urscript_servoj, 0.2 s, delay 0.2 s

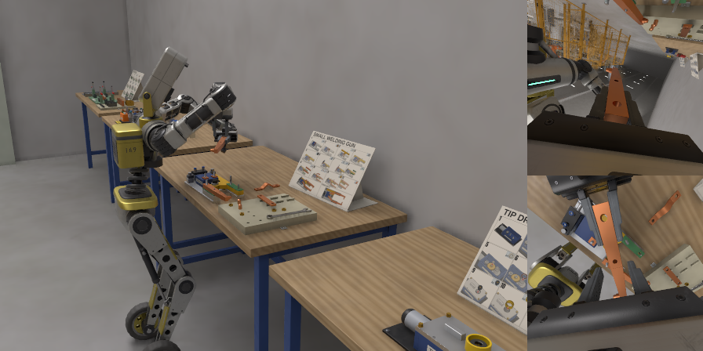R joints 129 19 -101 101 -53 87 16, 354 -21 1136, 0 0 -100, 88 -48 0, 44. L joints 104 37 -125 92 19 71 63, 379 24 1088, -48 -88 -2, 88 -48 0, 26. Torso joints 417. Base. Camera -375 -2223 1664, 38 88 -30, 92 -39 0
servoj([2.2508, 0.3255, -1.7542, 1.7586, -0.9295, 1.5141, 0.2788]) # right
rq_move(153) # right
servoj([1.8076, 0.6516, -2.1763, 1.6099, 0.3347, 1.2419, 1.0934]) # left
rq_move(195) # left
set_torso([0.417])
set_base([0.000, 0.000, 0.0000])

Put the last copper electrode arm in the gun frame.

servoj([2.2079, 0.3314, -1.7888, 1.8289, -0.9861, 1.4405, 0.3249]) # right
servoj([1.7989, 0.6545, -2.1705, 1.6112, 0.3460, 1.2482, 1.0867]) # left
rq_move(255) # left
set_base([0.000, 0.000, -0.0004])
